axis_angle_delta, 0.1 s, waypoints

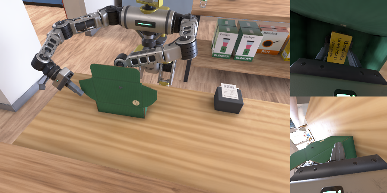R 555 -170 138, 0 76 -65, 0 -65 -76, 0. L 447 -7 48, 14 2 -99, 12 -99 0, 57. Base. Camera 1070 308 711, -69 -22 -68, -31 95 0

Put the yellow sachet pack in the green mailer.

right position: 0.0 0.0 0.0
left position: 0.0 0.0 0.0; gripper: 7.6
base: 0.0 0.0 0.0
